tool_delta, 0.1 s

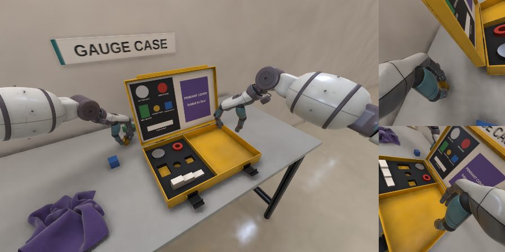R 176 411 592, 1 100 0, -90 1 43, 55, tips 22 20 153, 30 96 154, 6 96 154. L -320 507 623, 1 100 -1, -44 -1 -90, 25, tips 22 -34 153, 34 -80 155, 9 -80 154. Base. Head 0 35. Camera 542, 0 57 82, 100 0 0

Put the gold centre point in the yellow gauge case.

R500500500500500500501t500500500i500500500m500500500 L500500500500500500482t502484495i499505498m499506497 B500500500
